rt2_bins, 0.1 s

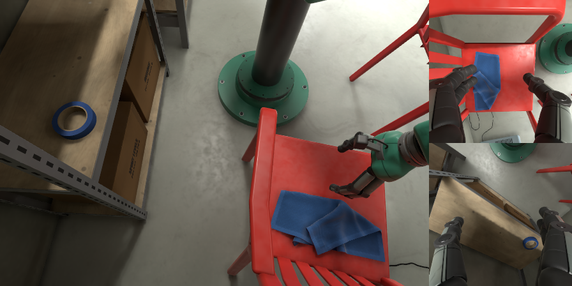R 533 0 910, 0 0 -100, -30 95 0, 126, tips 0 -75 146, 12 74 147, -12 74 147. L 241 695 712, 24 -18 -95, -57 -82 1, 81, tips 0 49 146, 12 -49 147, -12 -49 147. Camera 567 764 1226, -13 -38 -91, -95 31 1

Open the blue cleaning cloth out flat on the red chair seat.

0 128 128 128 128 128 128 0 128 128 128 128 128 128 128 128 128 127 144 112 129 136 143 128 128 127 128 128 131 128 128 130 128
